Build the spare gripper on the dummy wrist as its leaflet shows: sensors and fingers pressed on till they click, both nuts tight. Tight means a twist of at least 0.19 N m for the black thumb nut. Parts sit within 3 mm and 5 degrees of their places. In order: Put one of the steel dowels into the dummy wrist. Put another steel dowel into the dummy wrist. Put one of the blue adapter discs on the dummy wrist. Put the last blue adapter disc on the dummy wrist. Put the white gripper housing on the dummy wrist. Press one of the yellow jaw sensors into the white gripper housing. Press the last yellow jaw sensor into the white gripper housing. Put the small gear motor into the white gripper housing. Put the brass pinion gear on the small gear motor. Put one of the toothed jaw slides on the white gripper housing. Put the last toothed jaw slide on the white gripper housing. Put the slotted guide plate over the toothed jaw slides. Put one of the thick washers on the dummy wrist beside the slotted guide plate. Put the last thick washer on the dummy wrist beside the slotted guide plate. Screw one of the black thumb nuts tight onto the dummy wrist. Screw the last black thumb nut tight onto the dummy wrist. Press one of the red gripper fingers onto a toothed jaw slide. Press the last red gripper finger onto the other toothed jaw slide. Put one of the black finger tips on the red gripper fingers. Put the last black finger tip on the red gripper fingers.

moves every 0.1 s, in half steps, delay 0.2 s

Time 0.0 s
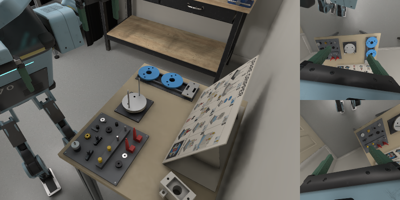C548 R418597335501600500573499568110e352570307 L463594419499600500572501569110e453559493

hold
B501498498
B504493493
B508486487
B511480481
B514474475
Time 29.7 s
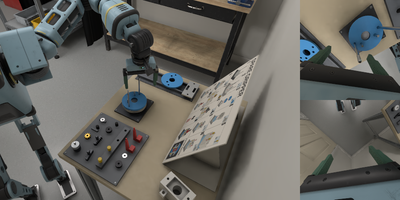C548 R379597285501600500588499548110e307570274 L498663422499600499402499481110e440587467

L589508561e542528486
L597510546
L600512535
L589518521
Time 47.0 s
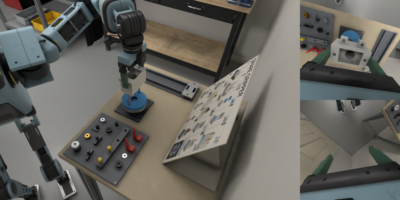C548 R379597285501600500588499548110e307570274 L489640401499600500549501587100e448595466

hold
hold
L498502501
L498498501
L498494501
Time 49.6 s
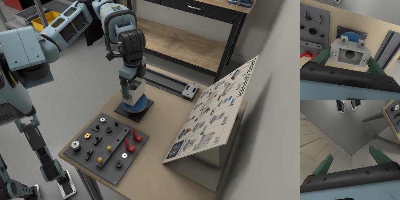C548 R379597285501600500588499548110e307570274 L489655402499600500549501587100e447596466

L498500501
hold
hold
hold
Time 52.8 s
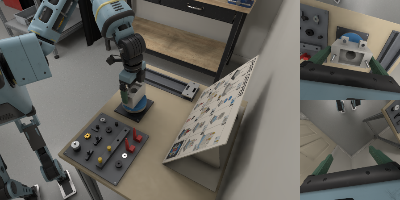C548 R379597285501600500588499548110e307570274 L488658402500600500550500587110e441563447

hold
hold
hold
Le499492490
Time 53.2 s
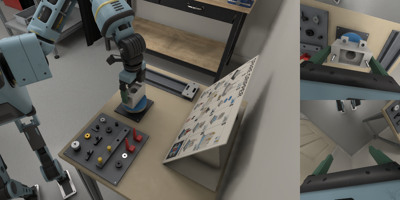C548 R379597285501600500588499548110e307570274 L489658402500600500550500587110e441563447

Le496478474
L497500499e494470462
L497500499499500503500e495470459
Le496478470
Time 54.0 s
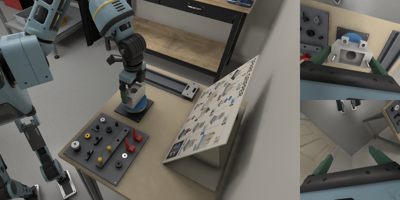C548 R379597285501600500588499548110e307570274 L488658402499600500550501587110e440556438

L500466500e482512535
L499442496e474516544
L494428487e479520545
L484436457e500526534
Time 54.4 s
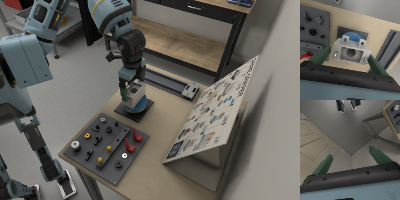C548 R379597285501600500588499548110e307570274 L488651401500600499550501587110e437558444

L473456423e533532517
L466484402500498500500e561540499
L465506394e582548486
L463516394e585540464
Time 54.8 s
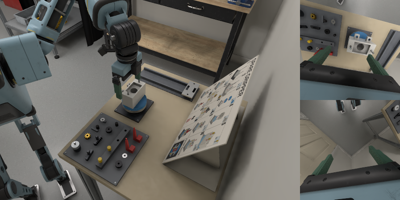C548 R379597285501600500588499548110e307570274 L483641387500600499550500587110e442565448

L463518394
L463522394
L464532396498498501500
L467550406
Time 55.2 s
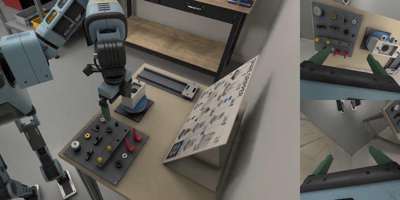C548 R379597285501600500588499548110e307570274 L475645364500600500549500587110e458569436

L471566419e531490402
L480572445
L488570470
L496552489
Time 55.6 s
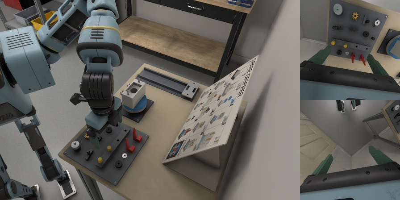C548 R379597284501600500588499548110e307570274 L469657347500600500549500587110e465567416

L499532498
L500514500
hold
hold
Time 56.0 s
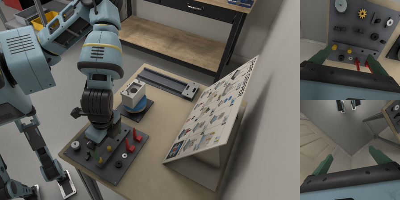C548 R379597285501600500588499548110e307570274 L469665346500600500549500587110e468569412

hold
L500504500500502500460
L498508501500502500460
L498516501500500500460
L500522500500500500460
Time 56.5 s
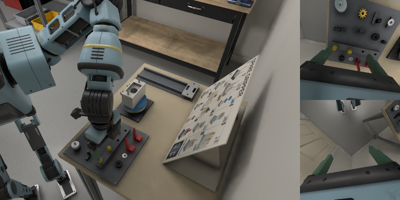C548 R379597285501600500588499548110e307570274 L469666346500600500549501587090e468570411

L500522500501500502460
L501522502503500501464
hold
hold
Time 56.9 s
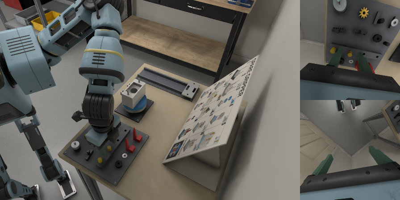C548 R379597285501600500588499548110e307570274 L468670346499600500549500587033e469571409

hold
hold
hold
L500500500500500500481
hold
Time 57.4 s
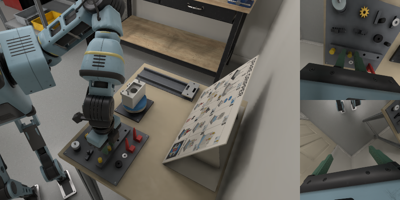C548 R379597285501600500588499548110e307570274 L469670346499600500549500587025e469571409

hold
hold
hold
hold
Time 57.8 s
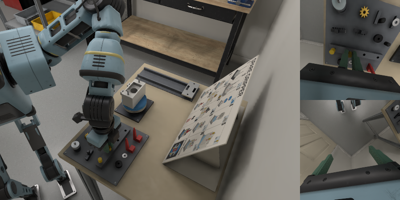C548 R379597285501600500588499548110e307570274 L469670346499600500549500587012e469571409

L500488500
L500476500
L500466500
L500460500
L502452506e483484526
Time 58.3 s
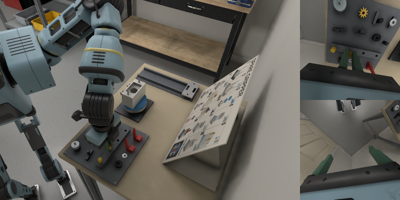C548 R379597285501600500588499548110e307570274 L469666346499600500549500587012e468570411

L500446513500500500500e480484534
L500450519e481488538
L501460521
L501480515
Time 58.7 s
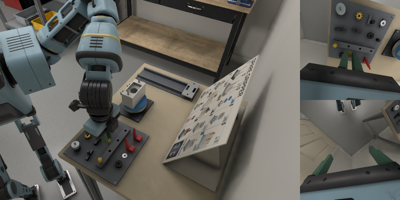C548 R379597285501600500588499548110e307570274 L469655348499600500549501587012e465567418

L500494506
hold
hold
hold
B499501500
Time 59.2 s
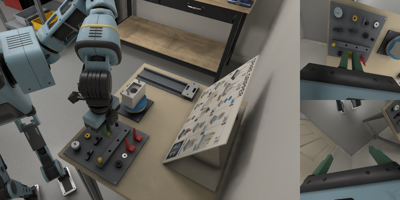C548 R379597285501600500588499548110e307570274 L469653350499600500549500587012e464567421

B492504499
B480511497
B467518496
B456524495
B451527494
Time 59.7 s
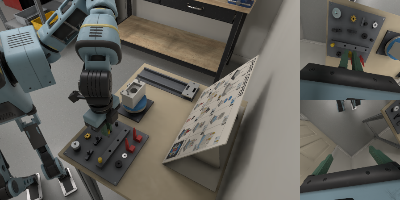C548 R378598289501600501588499548110e307570282 L468653355499600501550500587012e464567428

B453526494
B459522495
L500500494500500500500 B470517496
B483510497
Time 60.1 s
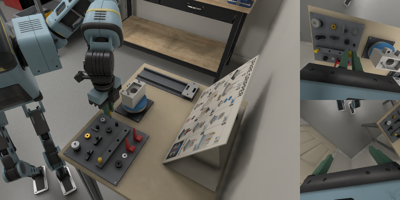C548 R376597314501600500589499546110e305570306 L468653377499600500551501586012e464567449

hold
hold
hold
hold
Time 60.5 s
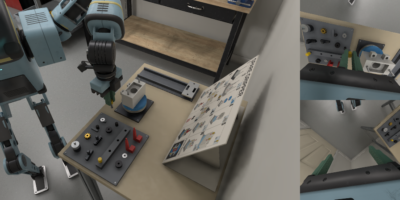C548 R376597321501600500589499546110e304570311 L468653383499600500552501585012e465567454

hold
hold
hold
hold
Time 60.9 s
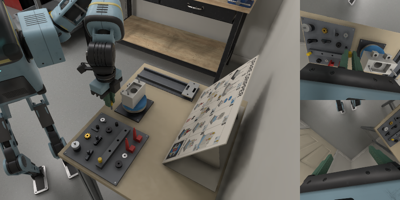C548 R376597320501600500589499546110e304570311 L468653383499600500552501585012e465567453

L501486502
L502470508
L512454523
L522448541
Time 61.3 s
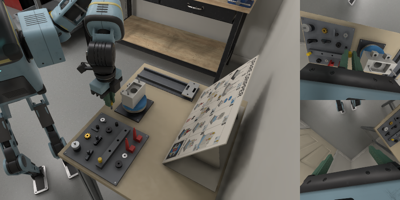C548 R376597320501600500589499546110e304570311 L468651383499600500552501585012e464567455

L534456565501498502500e478512568
L544472582502496499500e472516576
L549486591502496499500e470520575
L546498590e469520567
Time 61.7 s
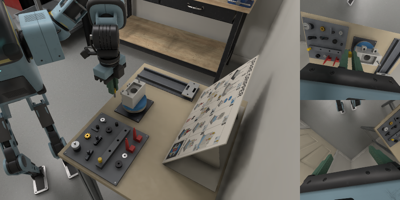C548 R376597320501600500589499546110e304570311 L474641393499600499551502586012e459570470

L538518572502498499500e478516547
L527534550
L514534525
L505524509
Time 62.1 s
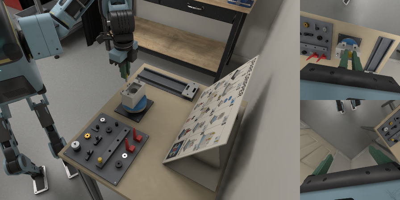C548 R376597320501600500589499546110e304570311 L482642410499600499549502587012e455574481

L501512502
L500504500
hold
hold
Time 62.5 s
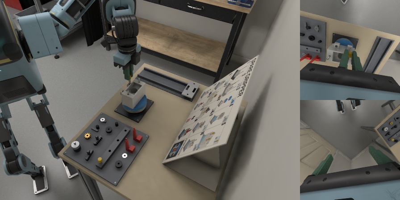C548 R376597320501600500589499546110e304570311 L483647412499600500549501587012e455574481

L499502498
L499506498
L500512500
L500514500
L500510500
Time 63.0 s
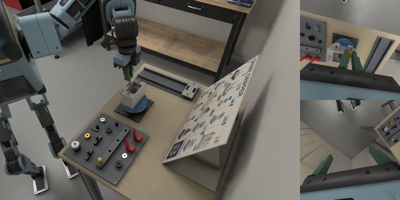C548 R376597320501600500589499546110e304570311 L483648412499600500549501587012e455575481

hold
hold
hold
L500512500502498499500
L502524499
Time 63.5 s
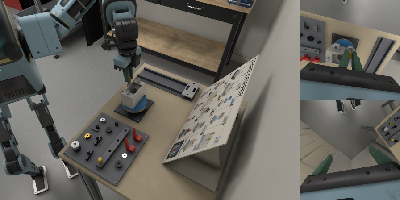C548 R376597320501600500589499546110e304570311 L483649412499600500549501587012e456575481

L502526499
L500520500
L500514500
L500512500
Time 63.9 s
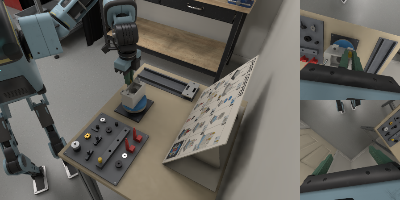C548 R376597320501600500589499546110e304570311 L484654412499600500549500587012e458576480

L500516500
L500520500
hold
hold
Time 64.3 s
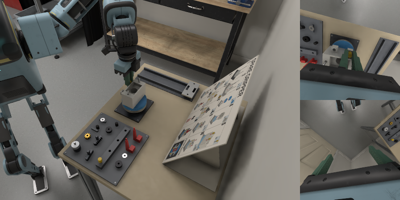C548 R376597320501600500589499546110e304570311 L483654412500600500549500587012e458576480

L500510500
L500504500
L500498500
L500494500
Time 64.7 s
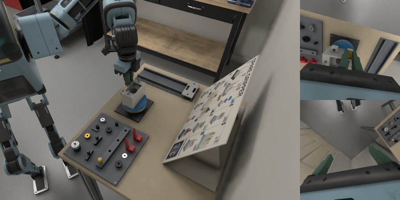C548 R376597320501600500589499546110e304570311 L483655412500600500549500587012e458576480

hold
L499494498
hold
L500496500498500501500
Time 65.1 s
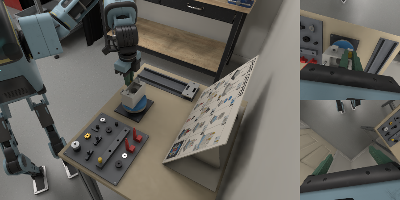C548 R376597320501600500589499546110e304570311 L483654412499600501549500587012e458576480

hold
hold
L500498500
hold
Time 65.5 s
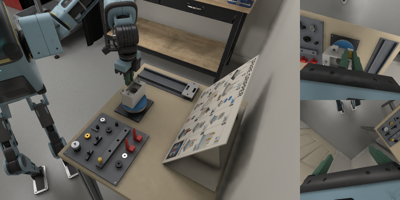C548 R376597320501600500589499546110e304570311 L483654412499600500549500587012e458576480

L500502500499500498500
L500506500497500497500
hold
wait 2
L500502500500500500510
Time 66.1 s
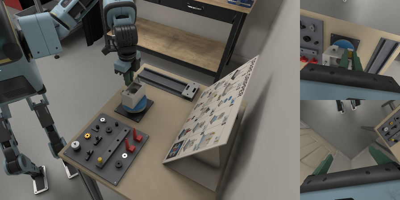C548 R376597320501600500589499546110e304570311 L483655412500600499549501587012e457576481

hold
hold
hold
hold
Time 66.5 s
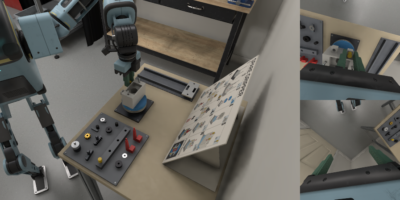C548 R376597320501600500589499546110e304570311 L483655412500600499549501587022e457576481

hold
L500482500501500502503
L497466497
L480458477e494484489
L459462452e507482470
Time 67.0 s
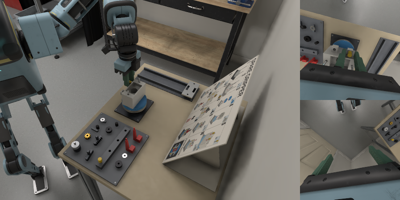C548 R376597320501600500589499546110e304570311 L483651412499600499549501587025e457576481

L444484424e529486446
L437510405e544488422
L441522397e544486404
L449524395e534478390
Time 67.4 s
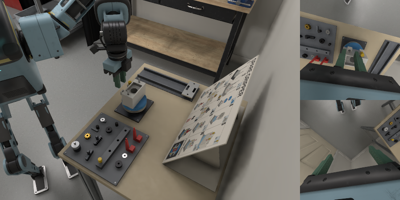C548 R376597320501600500589499546110e304569311 L472648397500600500549500587025e461572470

L458524392e522474379
L465524387
L474524380e519500372
L482524375e530532381
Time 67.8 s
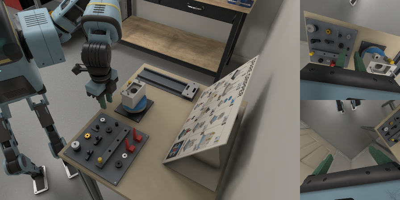C548 R376597320501600500589499546110e304570311 L463653374500600501549499587025e466567444

L493526374e535558388
L503526375e530568391
L511528391e522568407
L514532413498500501500e514560426
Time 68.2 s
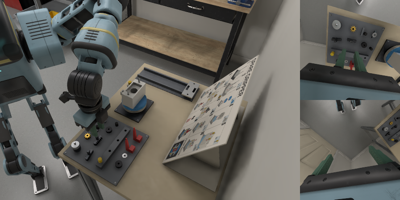C548 R376597320501600500589499546110e304570311 L461658348499600501549499587025e472576419

L512532446e510548455
L507528477e508530480
L504518494e508518498
L502506499
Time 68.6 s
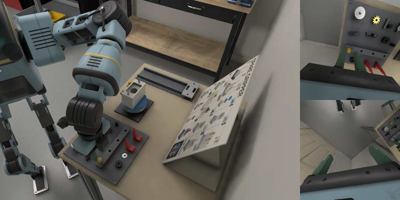C548 R376597320501600500589499546110e304570311 L462665335499600501549500587025e475587408

hold
hold
L498508501
L497516499
L497522499
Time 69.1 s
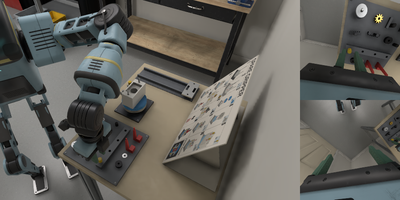C548 R376597320501600500589499546110e304570311 L462665335499600500549500587025e475588408

L500522500
L500518500
L500512500
hold
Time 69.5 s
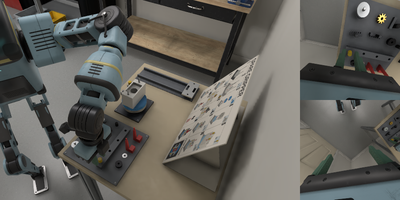C548 R376597320501600500589499546110e304570311 L462670335499600500549500587025e475589407

hold
hold
L500500500500500500481
hold
hold
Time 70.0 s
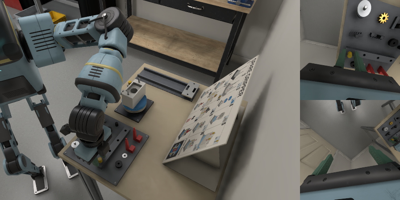C548 R376597320501600500589499546110e304570311 L462671335499600500549500587025e476589407

hold
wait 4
L500488500
L500474500
L500464500
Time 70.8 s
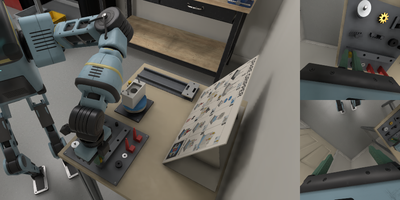C548 R376597320501600500589499546110e304570311 L462671335499600500549500587012e475589407

L501460502
L504452513
L509448533
L515452565
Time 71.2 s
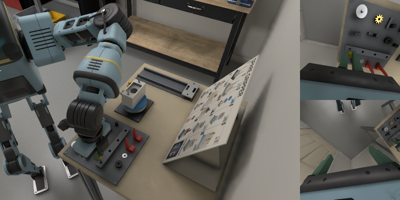C548 R376597320501600500589499546110e304570311 L462663335499600500549500587012e475586410

L521458590
L525466603
L525470608
L525472608502500499500e516542613
